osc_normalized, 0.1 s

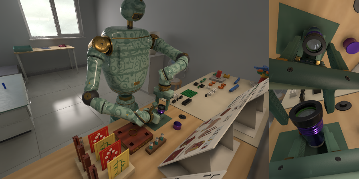R 434 -47 26, -4 93 -37, 100 4 -1, 37. L 434 -42 85, -1 -1 -100, 100 8 -1, 59. Base. Camera 824 -609 533, -67 59 -45, 66 76 1

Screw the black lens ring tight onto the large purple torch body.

[0.000, 0.000, 0.000, 0.000, 0.000, 0.000, 0.50, 0.000, 0.003, 0.000, 0.001, 0.002, 0.005, -0.07, 0.000, 0.000, 0.000]
